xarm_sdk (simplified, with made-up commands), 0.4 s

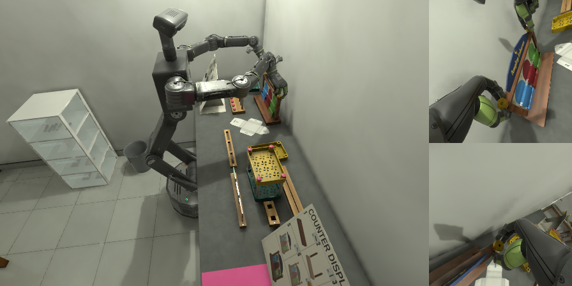R 617 -28 209, -1 -1 -100, 55 -83 0, 28, tips 14 26 124, 24 69 125, 6 68 125, -10 41 58, -22 40 52. L 609 269 210, 0 -1 -100, -75 66 -1, 27, tips 16 -27 124, 24 -68 124, 6 -68 125, -9 -41 58, -22 -41 53. Base. Camera 188 -1118 925, 1 72 -69, 99 -9 -8
right.set_servo_cartesian([616.6, -27.7, 208.8, 179.9, 0.4, 33.6])
right.set_gripper_position(244)
right.move_thumb(14.0, 26.1, 124.0)
right.move_index(24.0, 68.7, 125.2)
right.move_middle(6.2, 68.5, 125.3)
right.move_ring(-9.6, 41.1, 57.6)
right.move_little(-21.9, 40.0, 52.3)
left.set_servo_cartesian([608.5, 269.4, 209.7, -179.6, -0.2, -131.6])
left.set_gripper_position(235)
left.move_thumb(15.8, -26.5, 123.7)
left.move_index(23.7, -67.7, 124.3)
left.move_middle(5.6, -68.5, 124.9)
left.move_ring(-9.5, -41.0, 58.1)
left.move_little(-21.7, -41.0, 52.8)
base.move(0.0, 0.0, 0.0)

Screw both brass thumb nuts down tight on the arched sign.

right.set_servo_cartesian([617.7, -27.7, 208.4, 179.9, 0.6, 37.9])
right.set_gripper_position(292)
right.move_thumb(14.9, 23.0, 124.1)
right.move_index(24.0, 70.2, 125.2)
right.move_middle(6.2, 69.9, 125.3)
right.move_ring(-9.6, 40.1, 63.8)
right.move_little(-21.8, 39.5, 55.3)
left.set_servo_cartesian([608.7, 270.2, 208.6, -179.6, -0.3, -127.3])
left.set_gripper_position(283)
left.move_thumb(15.2, -23.5, 124.2)
left.move_index(23.7, -70.0, 125.3)
left.move_middle(5.6, -70.2, 124.9)
left.move_ring(-9.5, -41.0, 61.6)
left.move_little(-21.8, -40.6, 56.3)
base.move(-0.1, 0.0, 0.0)
